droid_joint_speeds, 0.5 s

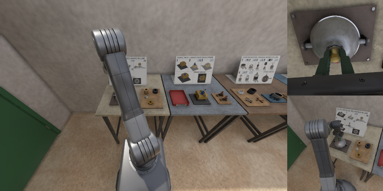R joints -27 43 79 0 58 27, 566 188 964, -1 0 -100, 0 -100 0, 19. Torso joints 493. Camera -87 0 1537, 71 -1 -71, -1 -100 0

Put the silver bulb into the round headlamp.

[0.00, 0.02, 0.01, 0.00, -0.03, 0.00, 0.68, 0.000]
